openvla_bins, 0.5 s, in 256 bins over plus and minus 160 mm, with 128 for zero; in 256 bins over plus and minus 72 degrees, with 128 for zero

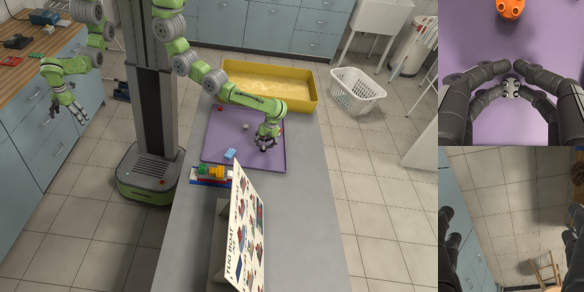R -682 -132 1364, -8 69 72, 97 23 -11, 126, tips 18 -74 147, 18 74 147, -18 74 147, -18 -74 147. L 219 -15 1447, -6 55 83, 99 14 -2, 1, tips 18 9 145, 18 -8 144, -18 -17 146, -18 17 146. Base. Camera 1044, 8 -70 -71

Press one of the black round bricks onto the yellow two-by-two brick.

128 128 128 128 128 128 255 128 128 128 128 128 128 128 128 128 128 128 128 98 121 88 130 111 110 25 128 128 128 128 128 128 128 130 127 128 127 127 128 128 128
